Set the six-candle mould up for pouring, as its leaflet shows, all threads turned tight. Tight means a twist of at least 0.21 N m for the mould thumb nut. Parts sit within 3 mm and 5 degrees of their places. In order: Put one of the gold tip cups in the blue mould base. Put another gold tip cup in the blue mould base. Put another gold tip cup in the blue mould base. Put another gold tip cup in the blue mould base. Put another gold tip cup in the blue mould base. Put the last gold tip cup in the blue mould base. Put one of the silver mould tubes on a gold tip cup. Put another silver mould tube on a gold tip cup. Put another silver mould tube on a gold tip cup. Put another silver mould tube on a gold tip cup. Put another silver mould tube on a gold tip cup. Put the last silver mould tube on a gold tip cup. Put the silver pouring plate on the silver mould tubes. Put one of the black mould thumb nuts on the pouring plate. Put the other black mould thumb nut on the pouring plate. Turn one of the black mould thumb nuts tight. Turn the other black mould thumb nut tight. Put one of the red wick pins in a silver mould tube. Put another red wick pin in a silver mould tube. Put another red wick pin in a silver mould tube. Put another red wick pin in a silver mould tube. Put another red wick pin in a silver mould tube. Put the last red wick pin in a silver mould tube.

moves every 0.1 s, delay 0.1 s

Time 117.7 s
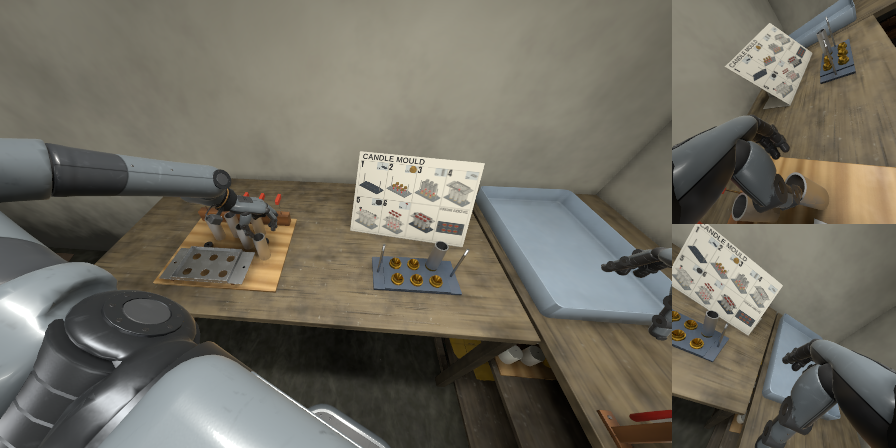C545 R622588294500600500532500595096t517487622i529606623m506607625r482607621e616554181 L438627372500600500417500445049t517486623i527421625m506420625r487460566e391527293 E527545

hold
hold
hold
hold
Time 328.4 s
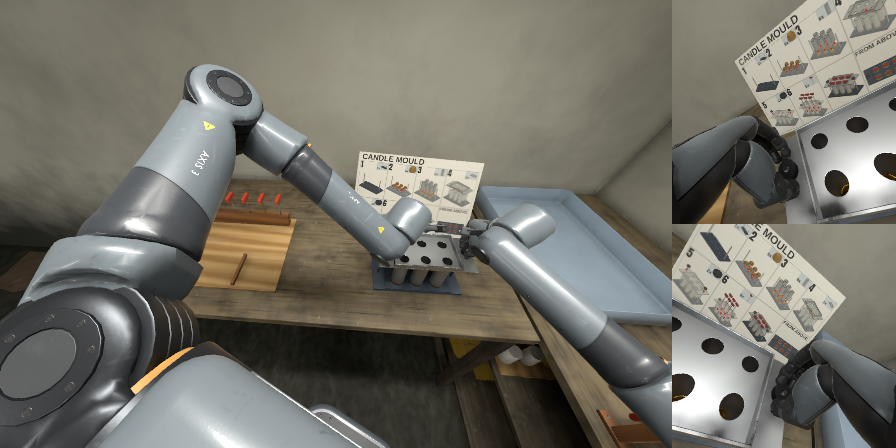C545 R589625350500600500528500596020t516527623i525562624m506565625r486543556e606590239 L533623355501600499522499403034t517479623i526428625m506428624r487459562e458528332 E527545

Lt500499500r500500504
hold
L499500500500500501500
hold
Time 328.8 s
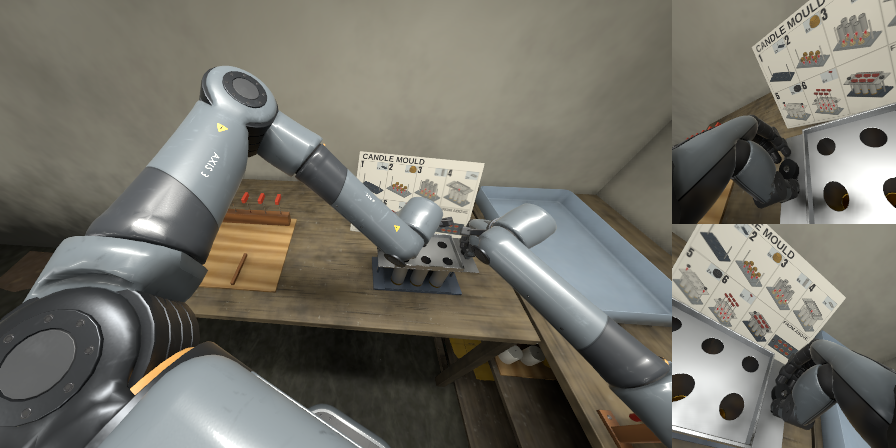C545 R589624349500600500528500596020t516527623i525562624m506565625r486543556e606590239 L533623354501600500536500407033t517478623i526428625m506428624r487460566e464529332 E527545

L501500499t500498500i500503500m500502500
L501501500t500495500i499506500m500505500
L500502500
L499502500t500496500i499506500m500505500
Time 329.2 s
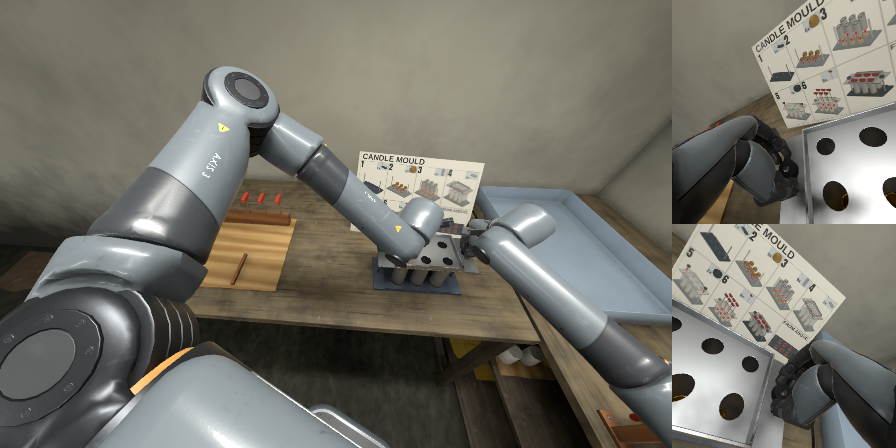C545 R589624349500600500528500596020t516527623i525562624m506565625r486543556e606590239 L533624354500600500536500407027t517476623i525432625m506431624r487460566e464529332 E527545

L499502500t500501500i499506500m500505500
Li500501500m500505500
Lt500499500i500502499m500499500
Lt501486497i499507498m500503498r500500499
Lt503475493i499513496m500508496r500500497
Lt503471490i499516495m500512495
